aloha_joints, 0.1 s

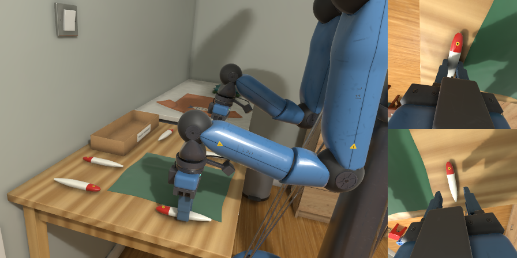R joints -23 -8 126 0 -113 21, 363 -95 856, 9 4 -100, 5 -100 -3, 54. L joints 13 -15 121 0 -106 -4, 331 273 792, 0 0 -100, 15 -99 0, 23. Torso joints 660. Base. Camera 170 798 1220, 28 -89 -36, -94 -33 11
[0.224, -0.264, 2.109, -0.002, -1.843, -0.075, 0.25, -0.405, -0.134, 2.198, 0.000, -1.965, 0.359, 0.57, 0.660, 0.000, 0.000, 0.000]

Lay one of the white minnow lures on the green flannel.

[0.215, -0.251, 2.165, -0.003, -1.912, -0.067, 0.16, -0.405, -0.135, 2.198, 0.000, -1.964, 0.359, 0.57, 0.660, 0.000, 0.000, 0.000]
